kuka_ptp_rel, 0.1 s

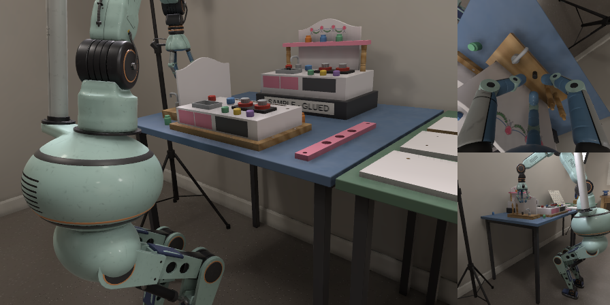R joints -36 17 97 -8 58 22, 386 279 914, -1 0 -100, 95 30 -1, 30, tips 0 -23 146, 19 12 147, -20 11 146. Torso joints 156. Base. Camera -453 -860 1060, 65 69 -32, 71 -70 -7

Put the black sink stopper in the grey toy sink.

PTP_REL {A1 1.08, A2 1.52, A3 0.30, A4 0.10, A5 -2.04, A6 -1.19}
GRIP(29.4)
